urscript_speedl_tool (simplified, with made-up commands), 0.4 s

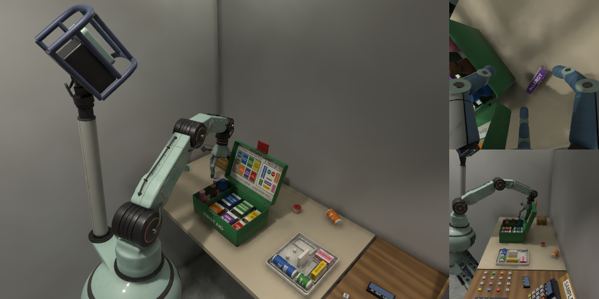R -45 864 1214, -15 95 -27, 43 31 85, 105, tips 0 -61 147, 52 30 146, -52 30 147. Base. Camera 962, -1 51 86, 100 1 0

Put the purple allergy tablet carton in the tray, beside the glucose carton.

speedl(in_tool([-0.007, 0.019, 0.087, 0.01, -0.03, -0.05]), a=5)
rq_move(69)
set_thumb([0.000, 0.007, 0.000])
set_index([-0.003, -0.003, 0.000])
set_middle([0.000, 0.000, 0.000])
set_base([0.000, 0.000, 0.000])
